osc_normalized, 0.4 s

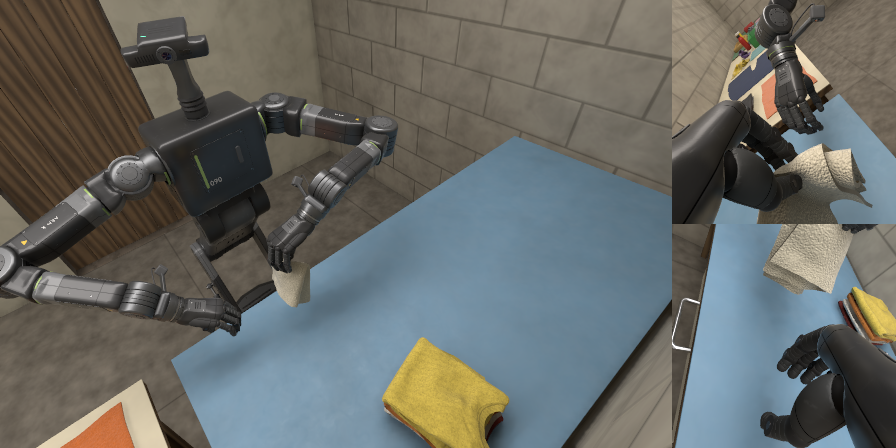R 335 -236 902, 4 8 -100, 47 88 9, 46, tips 15 16 124, 21 77 125, 4 77 125, -13 78 121, -27 80 109. L 377 -48 1028, -2 -28 -96, 7 96 -28, 6, tips 15 -31 125, 23 -52 126, 4 -52 126, -13 -47 122, -27 -49 110. Base. Camera 956 -282 1712, -59 42 -69, 65 75 -9

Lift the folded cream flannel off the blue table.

[0.000, 0.000, 0.000, 0.000, 0.000, 0.000, 0.04, 0.000, 0.000, 0.000, 0.000, 0.000, 0.000, 0.000, 0.000, 0.000, 0.000, 0.000, 0.000, 0.000, 0.000, 0.000, 0.065, 0.140, 0.167, 0.027, 0.000, 0.044, 1.00, 0.000, 0.000, 0.000, 0.000, 0.000, 0.000, 0.000, 0.000, 0.000, 0.000, 0.000, 0.000, 0.000, 0.000, 0.000, 0.000, 0.000, 0.000]
